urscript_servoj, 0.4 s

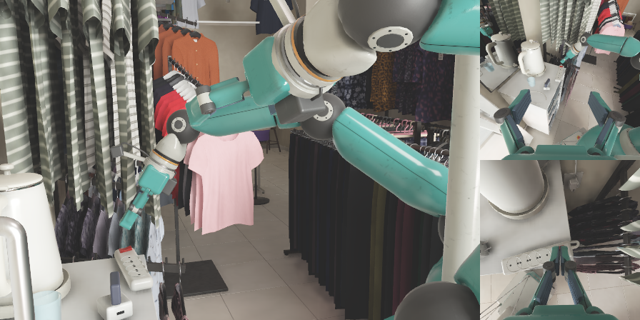R joints -16 52 55 -7 49 155, 703 -9 91, 42 34 -84, 64 -77 0, 1. L joints 26 -47 124 43 61 112, 293 239 350, 82 -43 -39, -45 -89 5, 96. Torso joints 540. Camera 25 700 386, 49 -86 -17, -87 -49 -2
servoj([-0.2878, 0.9098, 0.9643, -0.1148, 0.8475, 2.7125]) # right
rq_move(253) # right
servoj([0.4503, -0.8216, 2.1567, 0.7513, 1.0703, 1.9525]) # left
rq_move(0) # left
set_torso([0.540])

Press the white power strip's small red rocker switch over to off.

servoj([-0.2890, 0.6190, 1.3084, -0.1157, 0.8001, 2.7234]) # right
rq_move(86) # right
servoj([0.4484, -0.8206, 2.1579, 0.7503, 1.0673, 1.9532]) # left
